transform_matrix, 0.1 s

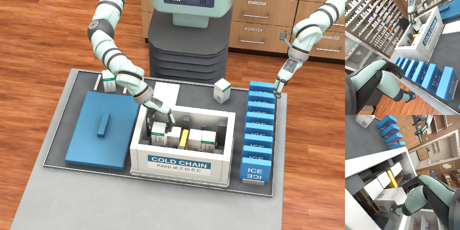R 642 -14 162, 34 0 -94, -1 100 -1, 37, tips 13 12 105, 17 62 105, 4 61 105. L 449 356 200, -1 0 -100, -91 42 0, 48, tips 13 -9 105, 18 -69 106, 4 -70 106. Base. Camera 1768 199 1579, -64 -10 -76, -15 99 0
right matrix: -0.941 -0.012 0.338 0.642 -0.013 1.000 -0.001 -0.014 -0.338 -0.006 -0.941 0.162; gripper: 0.037; thumb: 0.013 0.012 0.105; index: 0.017 0.062 0.105; middle: 0.004 0.061 0.105
left matrix: -0.418 -0.909 -0.006 0.449 -0.909 0.418 -0.004 0.356 0.006 0.003 -1.000 0.200; gripper: 0.048; thumb: 0.013 -0.009 0.105; index: 0.018 -0.069 0.106; middle: 0.004 -0.070 0.106
base: 0.000 0.000 0.000

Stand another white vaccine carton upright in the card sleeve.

right matrix: -0.941 -0.013 0.338 0.641 -0.014 1.000 -0.001 -0.013 -0.338 -0.005 -0.941 0.156; gripper: 0.022; thumb: 0.013 0.025 0.103; index: 0.017 0.054 0.104; middle: 0.004 0.056 0.103
left matrix: -0.418 -0.909 -0.005 0.449 -0.909 0.418 -0.003 0.356 0.005 0.003 -1.000 0.200; index: 0.018 -0.070 0.106
